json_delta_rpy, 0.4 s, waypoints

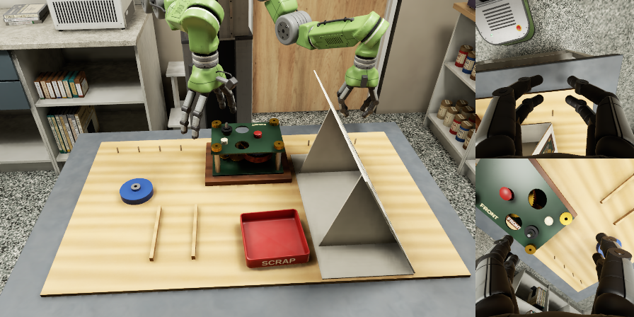R 555 -77 170, 0 0 -100, 70 -72 0, 126, tips 18 -74 146, 18 74 147, -18 74 146, -18 -73 147. L 417 380 69, -1 0 -100, 24 97 0, 38, tips 18 27 147, 18 -27 147, -18 -27 147, -18 27 147. Base. Camera 1405 -113 698, -78 10 -61, 14 99 -2

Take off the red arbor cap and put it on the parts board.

{"right": {"position": {"x": 0.0, "y": -0.1, "z": 0.0}, "grip": 0.84, "thumb": {"thumb_x": 0.0, "thumb_y": 13.4, "thumb_z": 0.3}, "index": {"index_x": 0.0, "index_y": -13.4, "index_z": 0.3}, "middle": {"middle_x": 0.0, "middle_y": -14.7, "middle_z": 0.3}, "ring": {"ring_x": 0.0, "ring_y": 14.2, "ring_z": 0.1}}, "left": {"position": {"x": 0.3, "y": 0.2, "z": -0.2}, "thumb": {"thumb_x": 0.0, "thumb_y": 0.4, "thumb_z": 0.0}, "index": {"index_x": 0.0, "index_y": -0.3, "index_z": 0.1}, "middle": {"middle_x": 0.0, "middle_y": -0.3, "middle_z": 0.1}, "ring": {"ring_x": 0.0, "ring_y": 0.3, "ring_z": 0.1}}, "base": {"forward": 0.2, "left": 0.0, "turn_left": 0.0}}
